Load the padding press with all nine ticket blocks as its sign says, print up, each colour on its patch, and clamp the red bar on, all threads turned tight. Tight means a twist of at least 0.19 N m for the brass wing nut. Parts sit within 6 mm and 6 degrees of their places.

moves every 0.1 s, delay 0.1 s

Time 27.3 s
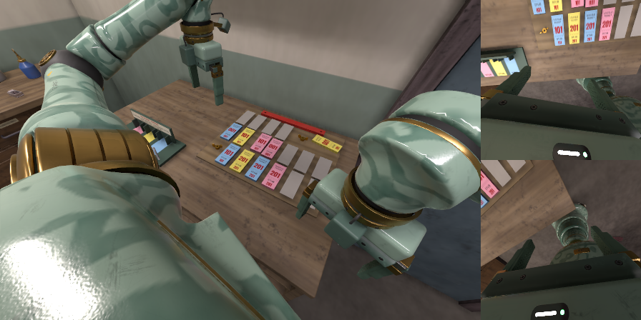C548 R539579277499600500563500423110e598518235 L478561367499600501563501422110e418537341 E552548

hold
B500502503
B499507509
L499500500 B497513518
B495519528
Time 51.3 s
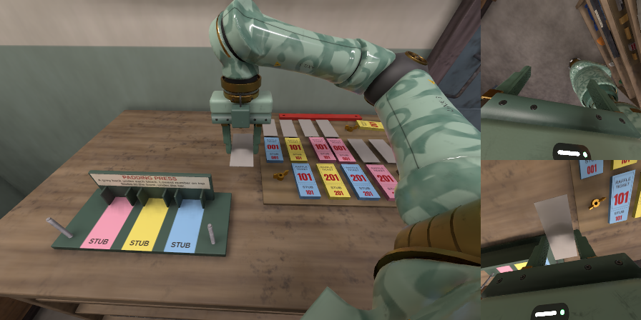C541 R496563330502600500600498497049e563523339 L394582206500600499580501561110e400550137 E463541

R449500478
R449499478
R451500477500500502500e449498495
R451500475e451500492
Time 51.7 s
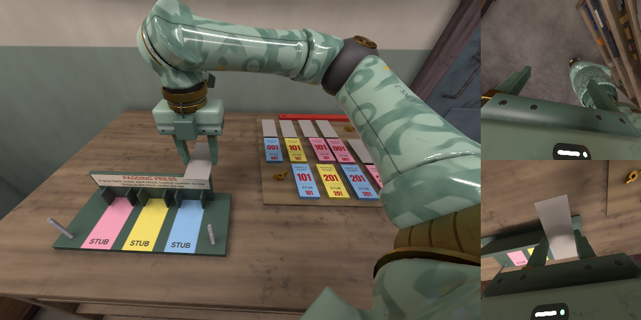C541 R475563320502600500600498497049e540520338 L394582206500600499580501561110e400550137 E463541

R451500475e451499488
R452499474e452499484
R452500473e454500481
R452500473e454501477
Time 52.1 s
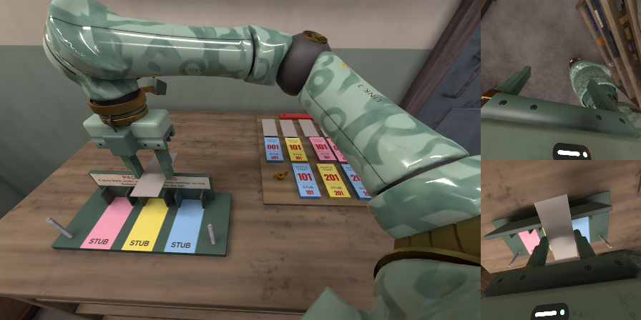C541 R454563308502600500600498497049e519518330 L394582206500600499580501561110e400550137 E463541

R452500472e455502473
R456507476e460508474
R464521483
R475529492
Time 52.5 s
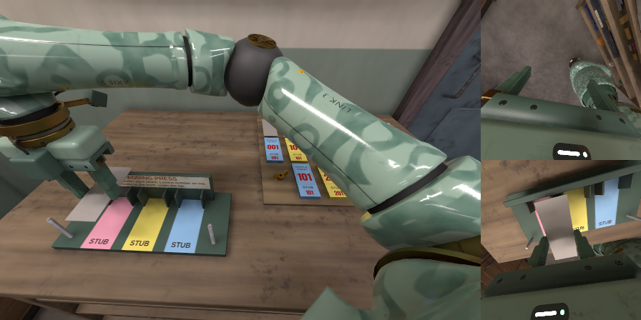C541 R435565298502600500600498497049e501521319 L394582206500600500580501561110e400550137 E463541

R489529501
R498521504
R501509502
hold
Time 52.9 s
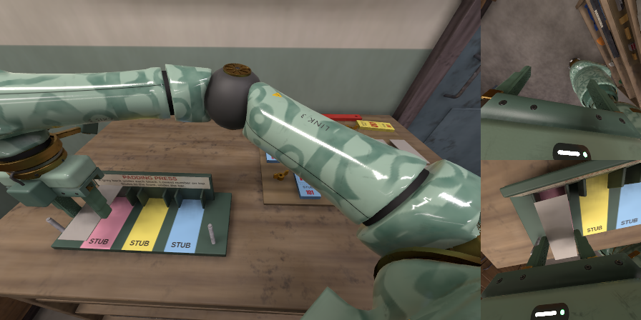C541 R430575297501600500600499497049e499527318 L395582205500600499580501561110e400550137 E463541

hold
hold
R501504505500501500500
R501508508
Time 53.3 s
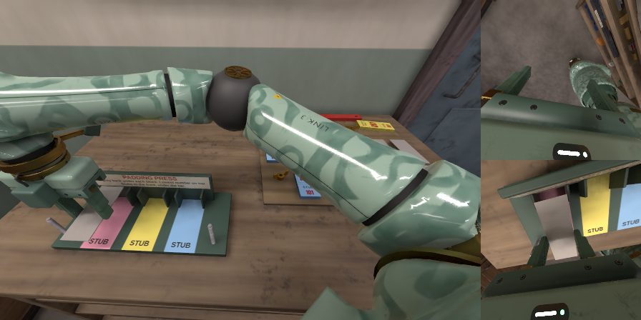C541 R430576298500600500600500497049e500527319 L394582205500600500580500561110e400550137 E463541

R501516507
R500522503
R500523501
R501519501
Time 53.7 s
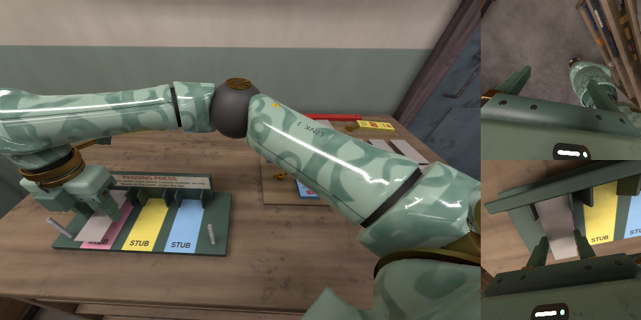C541 R430585300501600500600499496049e500533320 L395582205500600500580500561110e400550137 E463541

R501513501
R501508499500500501513
hold
R500500500
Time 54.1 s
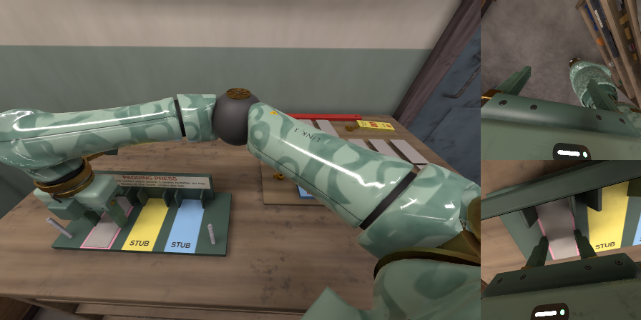C541 R430589300500600500600500496062e500536321 L395582205500600500580500561110e400550137 E463541

hold
hold
hold
R501486500
R501470500
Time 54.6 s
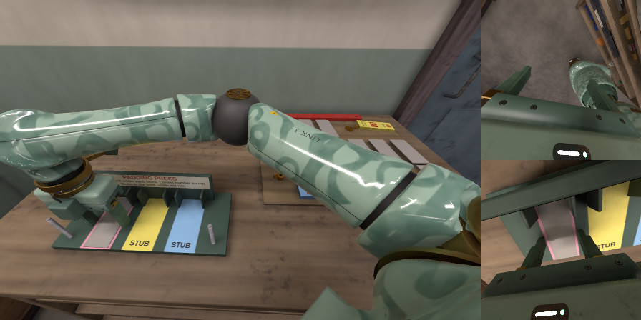C541 R430587300500600500600500496062e500534320 L395582205500600500580500561110e400550137 E463541

R504457501e502476499
R509452504
R523458512
R536470518
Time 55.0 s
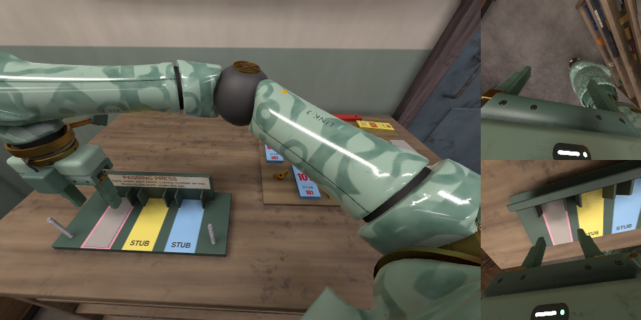C541 R435569303499600500600501496062e505523323 L394582206500600500579500561110e400550137 E463541

R545484522
R548495524e545498525
R549499524e547503523
R551500523e549505520
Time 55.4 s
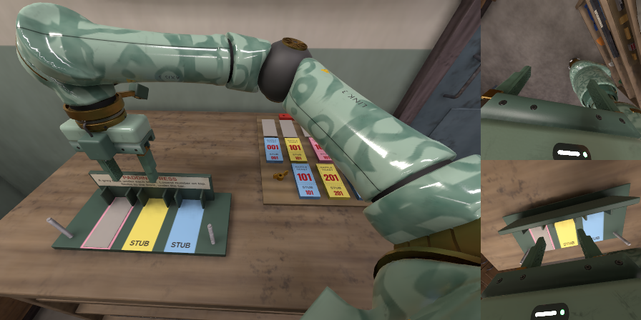C541 R455564313499600500600501497062e524521333 L394582206500600500580500561110e400550137 E463541

R552500523
R552501522
R552501521
R552501520
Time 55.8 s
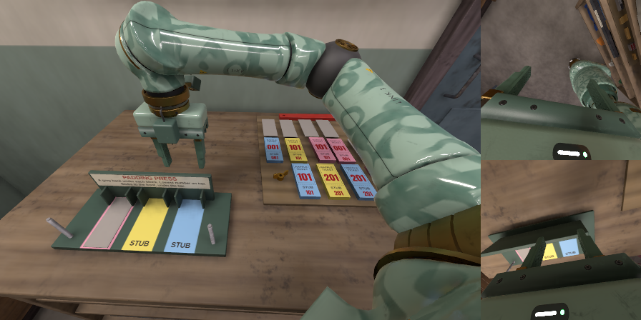C541 R477564323499600500600501497062e547522339 L394582206500600500580500561110e400550137 E463541

R552500519e551506500
R553500518e551508496
R553501517e550510493
R554501515
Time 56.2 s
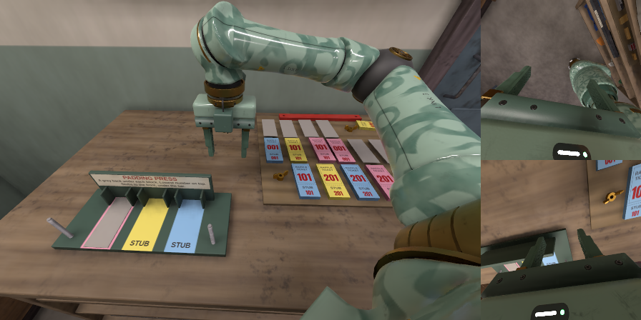C541 R499564332499600500600501497062e570525338 L394582206500600500579500561110e400550137 E463541

R554501515
R554500514499499499500
R555500512
R555500511
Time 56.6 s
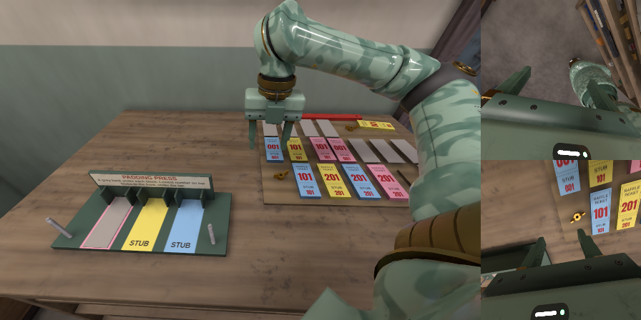C541 R523564338499600500600501497062e592529330 L395581205500600500580500561110e400550137 E463541

R555501509
R555501508
R556500507
R556500506
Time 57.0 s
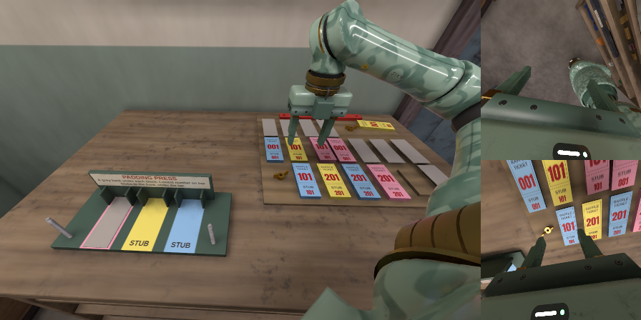C541 R546564342499600500600501497062e610535317 L395581205500600500580500561110e400550137 E463541

R556501504
R556501502e525506463
R556501500e524499460
R557500498500500498500e522496459
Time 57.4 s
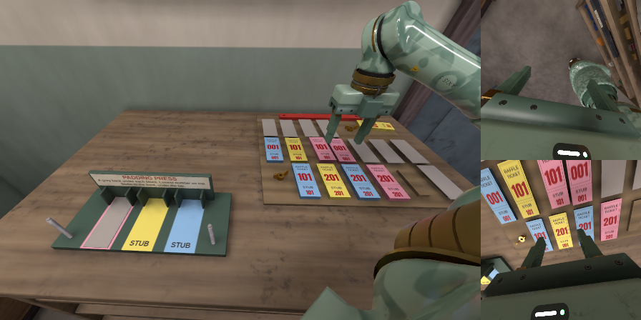C541 R570564344498600500600502498062e621538301 L394582206500600500579500561110e400550137 E463541

R556500496e518494460
R556500494e515492460
R556500492e512492461
R555500491e509491464
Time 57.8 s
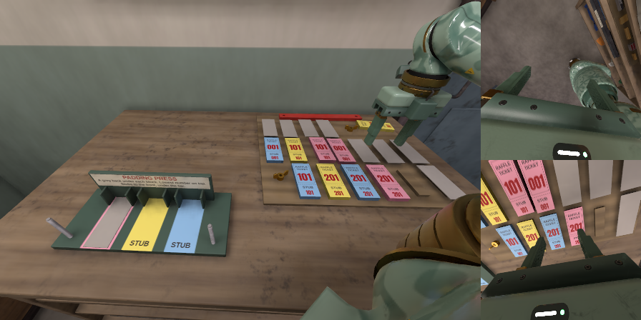C541 R594564342499600500600501498062e628535284 L394582206500600500580500561110e400550137 E463541

R554499489e507491464
R553500486e504489467
R553503485e502490470
R552508486e501496475
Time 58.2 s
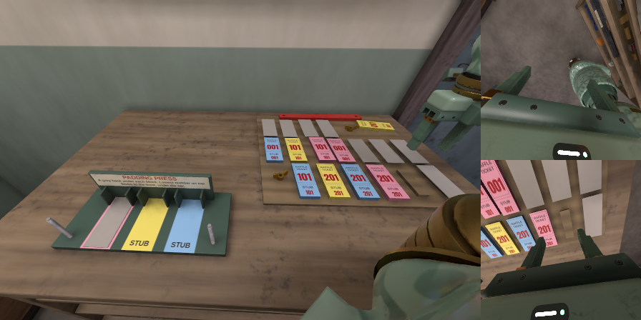C541 R618565337499600500600501498062e631531269 L395582205500600500580500561110e400550137 E463541

R546519487e502513482
R538529489e502526488
R523530494e500527494
R509526497e499523497
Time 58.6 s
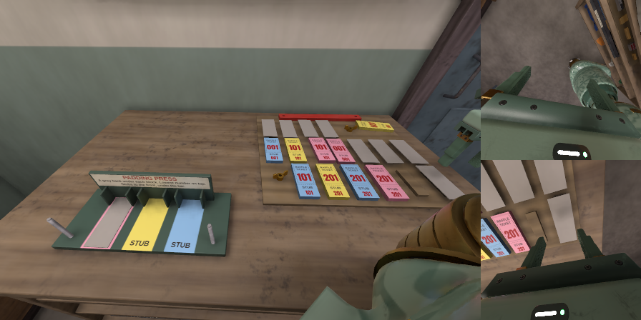C541 R634575333499600500600501497062e631539263 L394582205500600500580500561110e400550137 E463541

R501515500e500511501
Re500504500
hold
R500500500
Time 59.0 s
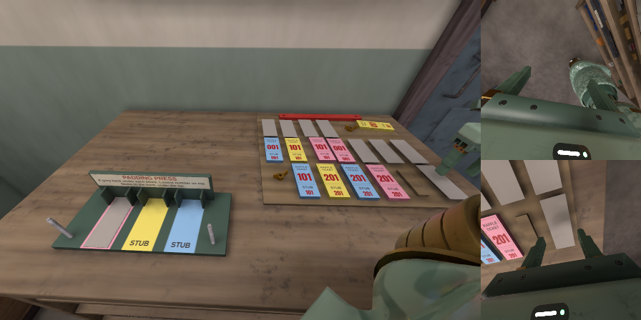C541 R635579333500600500600500497062e631542262 L395581205500600500580500561110e400550137 E463541

R500501500
R500508500499499500500
R500515500
R500518501
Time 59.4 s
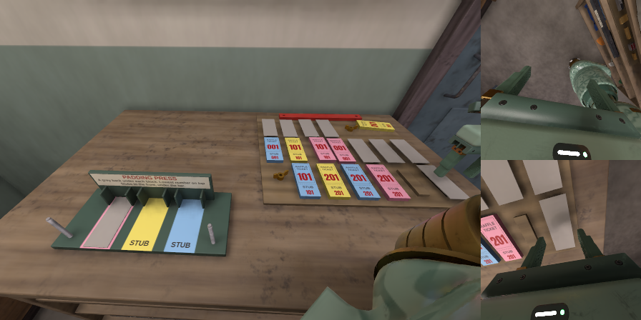C541 R635582333500600499600500498062e631544263 L395581205500600500580500561110e400550137 E463541

R500517500
R500512500
R500507500e499509500
R500504499
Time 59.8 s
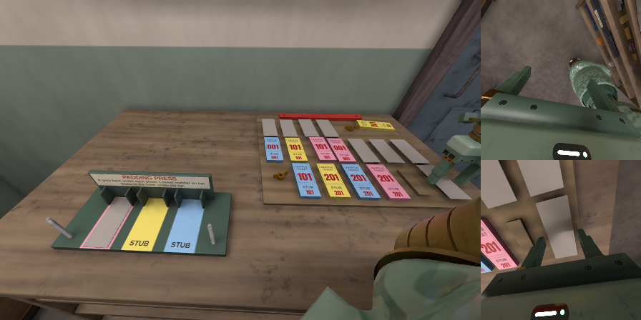C541 R635588333500600499600500498062e631548262 L395582205500600500580500561110e400550137 E463541

hold
hold
R500499500500499500484
hold
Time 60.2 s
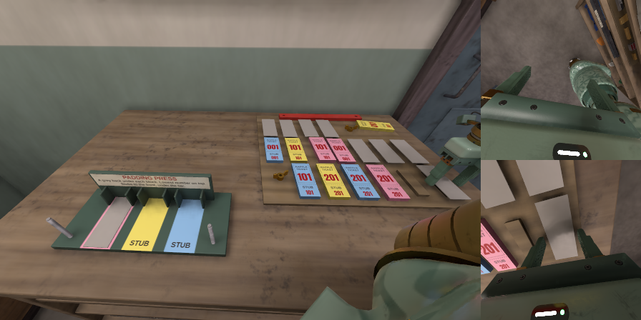C541 R635589333500600499600500499062e631549262 L394582206500600500580500561110e400550137 E463541

hold
hold
R500498500
R500486500500500500496
R499472500
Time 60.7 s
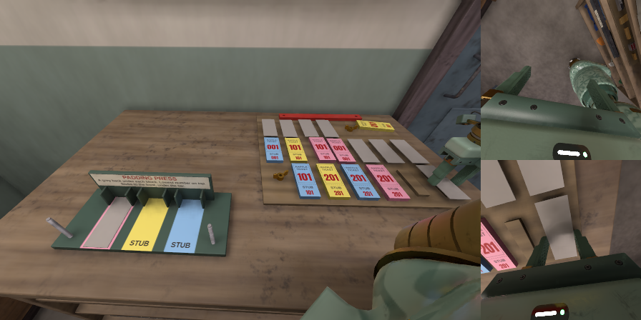C541 R634588333500600499600500499049e631547262 L394582205500600500580500561110e400550137 E463541

R494460502e502471504
R487453504e501467507
R474457508500501500500e499466510
R463467511e498470514
